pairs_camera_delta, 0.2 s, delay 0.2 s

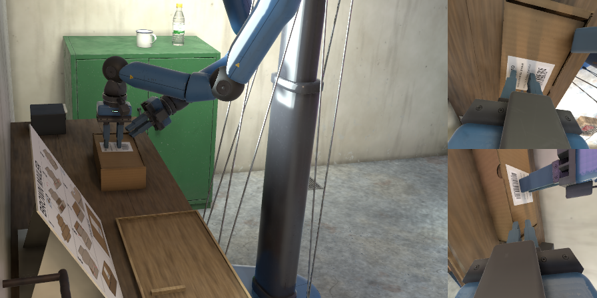R -287 -57 1807, -75 58 -31, -42 -79 -46, 13. L -328 -17 1711, -11 93 35, 95 -1 31, 26. Base. Camera 708, 6 -93 -37

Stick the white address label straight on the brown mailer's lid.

R: position x=-2 y=+5 z=+2 rotation rx=+0.6 ry=+0.4 rz=-0.4 grip=+2 | L: position x=+2 y=+4 z=+2 rotation rx=+0.4 ry=+0.3 rz=-0.6 grip=+49 | base forward=+0 left=+0 turn_left=+0.0
